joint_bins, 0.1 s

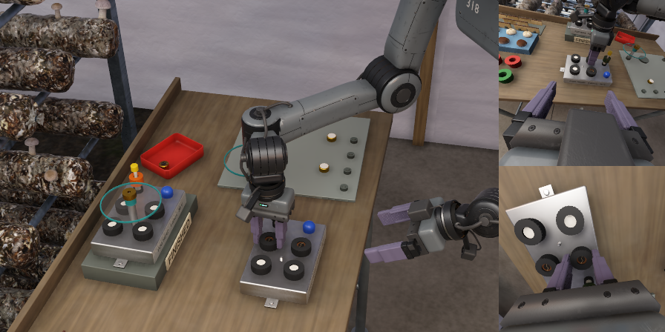R joints 10 0 -2 80 -75 -89 -155, 429 -163 60, 0 0 -100, 78 -63 0, 39. L joints 23 41 -109 120 52 -30 21, 277 11 162, 66 -56 -50, -64 -77 0, 94. Torso joints 638. Base. Camera 797 893 1111, -24 -75 -61, -94 33 -5

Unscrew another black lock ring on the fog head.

131 130 125 126 118 131 118 137 128 128 128 128 128 128 128 255 128 128 128 128
